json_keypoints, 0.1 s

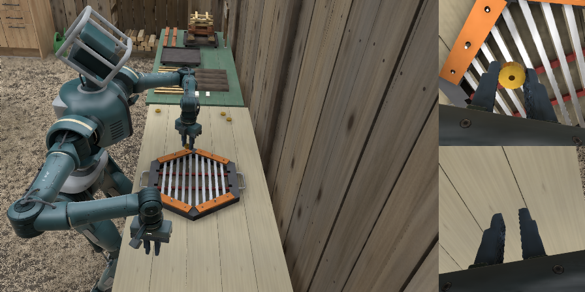R 365 -444 141, -1 0 -100, -100 -1 1, 18. L 360 135 120, 0 0 -100, 88 -47 0, 28. Base. Camera 584 -1095 1037, -6 81 -59, 99 12 7
{"right": {"points": [365.9, -444.1, 260.5, 384.0, -443.5, 140.4, 346.4, -443.8, 140.6]}, "left": {"points": [360.1, 135.0, 239.8, 380.9, 124.1, 119.7, 338.5, 146.5, 119.9]}, "base": [0.0, 0.0, 0.000]}

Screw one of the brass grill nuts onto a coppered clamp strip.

{"right": {"points": [365.7, -444.3, 260.4, 383.8, -443.5, 140.3, 346.2, -443.9, 140.5]}, "left": {"points": [358.2, 80.1, 239.8, 367.0, 75.8, 119.7, 348.5, 84.9, 119.8]}, "base": [0.0, 0.1, 0.000]}
